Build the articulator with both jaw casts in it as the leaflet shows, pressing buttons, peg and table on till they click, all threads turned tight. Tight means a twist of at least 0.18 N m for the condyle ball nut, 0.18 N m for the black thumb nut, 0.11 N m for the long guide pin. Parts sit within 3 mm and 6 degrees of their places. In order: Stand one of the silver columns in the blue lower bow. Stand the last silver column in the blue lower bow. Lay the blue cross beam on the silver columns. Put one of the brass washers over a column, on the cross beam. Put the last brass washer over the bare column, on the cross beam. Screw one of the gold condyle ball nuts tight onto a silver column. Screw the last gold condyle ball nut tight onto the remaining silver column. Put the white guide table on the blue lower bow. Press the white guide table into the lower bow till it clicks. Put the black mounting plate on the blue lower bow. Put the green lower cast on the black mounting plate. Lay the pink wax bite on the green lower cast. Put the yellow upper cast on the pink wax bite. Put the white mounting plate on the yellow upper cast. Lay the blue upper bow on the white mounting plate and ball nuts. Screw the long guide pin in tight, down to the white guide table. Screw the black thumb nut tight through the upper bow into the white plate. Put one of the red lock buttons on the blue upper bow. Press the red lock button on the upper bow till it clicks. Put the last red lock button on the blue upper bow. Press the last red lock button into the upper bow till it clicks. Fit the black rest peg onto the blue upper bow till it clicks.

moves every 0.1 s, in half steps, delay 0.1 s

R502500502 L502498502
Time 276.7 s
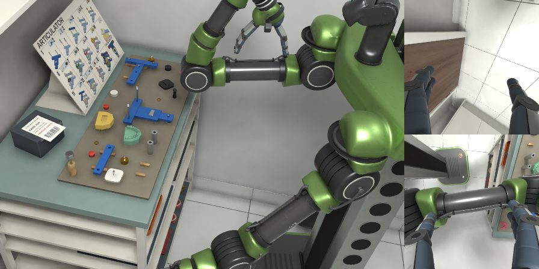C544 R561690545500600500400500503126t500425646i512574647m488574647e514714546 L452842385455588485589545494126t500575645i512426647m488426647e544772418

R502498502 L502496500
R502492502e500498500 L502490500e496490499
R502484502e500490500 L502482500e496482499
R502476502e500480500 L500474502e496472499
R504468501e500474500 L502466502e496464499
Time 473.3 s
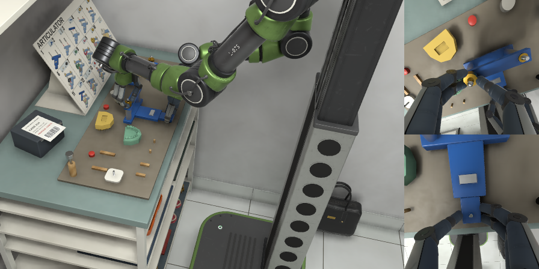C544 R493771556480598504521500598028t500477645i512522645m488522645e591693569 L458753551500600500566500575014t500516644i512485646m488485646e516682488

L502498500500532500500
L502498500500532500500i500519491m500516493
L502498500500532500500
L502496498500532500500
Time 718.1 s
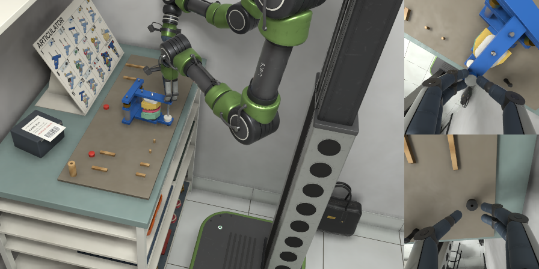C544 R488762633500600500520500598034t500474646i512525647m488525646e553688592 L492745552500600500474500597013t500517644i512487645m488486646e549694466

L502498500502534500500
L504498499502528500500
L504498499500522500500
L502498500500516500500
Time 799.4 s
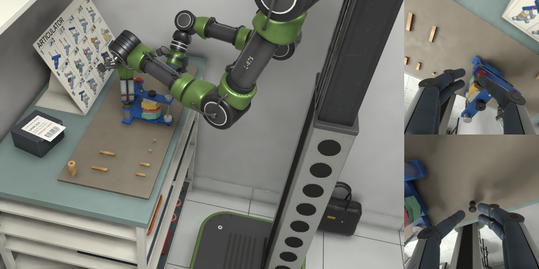C544 R497761588500600500545500589022t500480645i512519646m488519647e582694567 L458741544500600500481500598023t500521646i512480647m488481646e532690477

L504532491t500501500
L504534491
Lt500503501
Lt500503502
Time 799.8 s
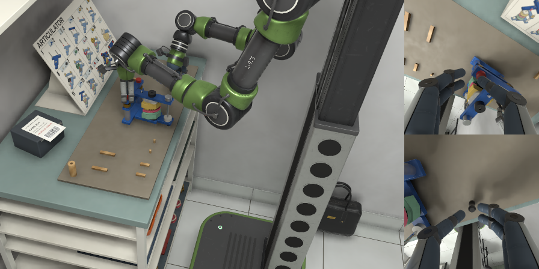C544 R497761588500600499545501589022t500480645i512519646m488519647e582694567 L458742545499600502481498598021t500519644i512480647m488481646e532690476

Lt500504503
hold
Lt500505504
hold
R498508498 L504524491t500506504
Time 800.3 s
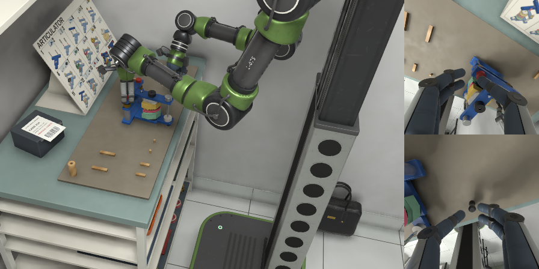C544 R497761588500600500545501589022t500480645i512519646m488519647e582694567 L458742545499600503481497598021t500519644i512480647m488481646e532690476

R498522498 L503514495t500506504
R498538498502500500500 L502504500t500506504
R498548498 L501496504t500506504
R498548500 L498486500t500508503i500498500m500498500
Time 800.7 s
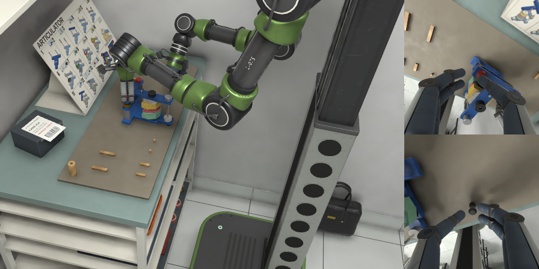C544 R497765588500600500545500589022t500480645i512519646m488519647e581694567 L458741545499600502481498598022t500520646i512480647m488481646e532690476

R500540500 L497476495
R502528500t500505500i500495500m500495500 L490470469t500507501
L481468430t500499498
Rt500505500i500495500m500495500 L470472388t500496498
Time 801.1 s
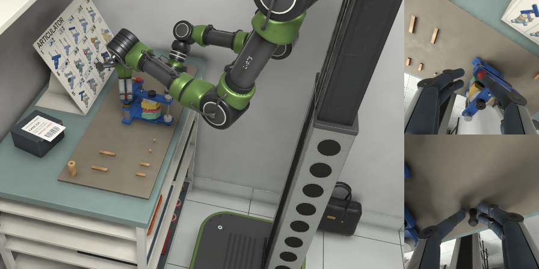C544 R496771588500600500545500589018t500482645i512517647m488517647e580694568 L457738543500600500481500598031t500528648i512479647m488479646e531690477

Rt500505500i500495500m500494500 L459480351t500495498
Rt500505500i500495500m500494500 L452486330
Rt500505500i500495500m500494500 L448494319
Rt500505500i500495500m500493499 L446496317
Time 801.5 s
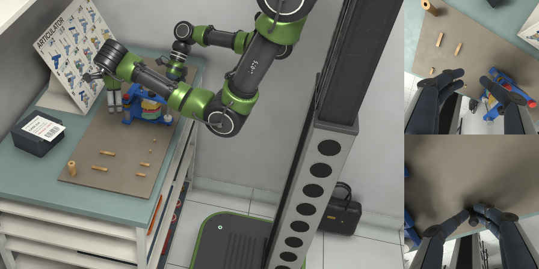C544 R497771588500600500545500589008t500487646i512511647m488514648e580694568 L451735520500600501481499598027t500523646i512479647m488479646e533691471

Rt500500499i500495500m500492499 L448500319
Rt500499500i500494500m500497499 L450500331
Rt500504499i500498499m500496498 L456502350
Rt500509497i500497498m500494497 L466502378
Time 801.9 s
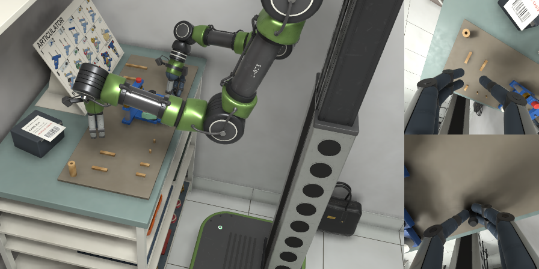C544 R497771588500600501545499589006t500487646i512508648m488513648e580694568 L442735492500600501481499598027t500523646i512479647m488479646e531691465

Rt500510496m500493497 L475500411
Rt500508497i500496498 L486500442
Ri500495498
hold
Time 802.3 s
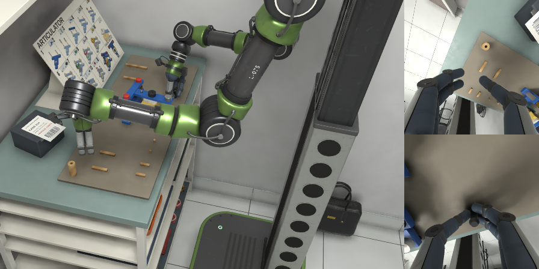C544 R496771588500600501545500589003t500490645i512509647m488512647e580694568 L438735478500600501481499598027t500523646i512479647m488479646e528690461

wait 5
L502498502
hold
hold
R502484500
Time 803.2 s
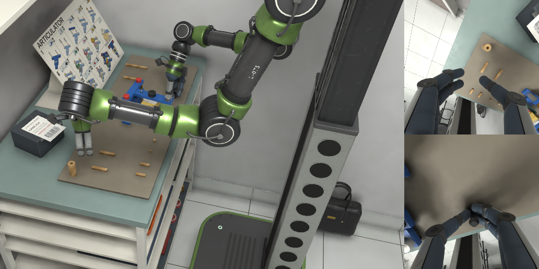C544 R496771588500600500545500589003t500490645i512508647m488512647e580694568 L438735477500600500481500598027t500523646i512479647m488479646e527690461

R500464498
R494428491500502500500
R486400481500504500500
R474380463500508500500
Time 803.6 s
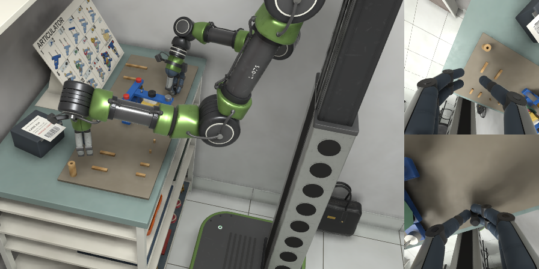C544 R496765587500600500546500589002t500491645i512507646m488512647e581694567 L438735477500600500481500598027t500523646i512479647m488479646e527690461

R460374447500508500500
R446380427498510500500
R433392416498510500500
R425414403498510500500
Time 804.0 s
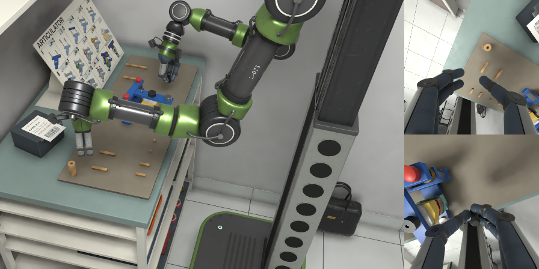C544 R489746579500600501550499587002t500491645i512507646m488512647e581694568 L438735477500600500481500598027t500523646i512479647m488479646e527690461

R420438398498510500500
R425470403498510500500
R435498415
R454516438
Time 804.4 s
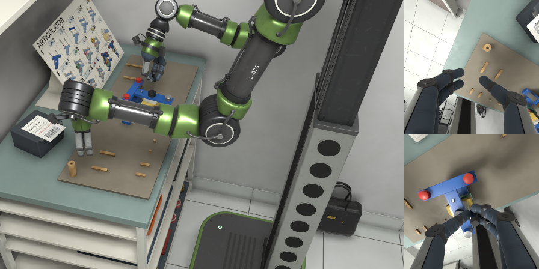C544 R477737564500600500554499584002t500491645i512507646m488512647e572694570 L438735477500600500481500598027t500523646i512479647m488479646e527690461

R471522457498502500500
R485516479
hold
R500504498
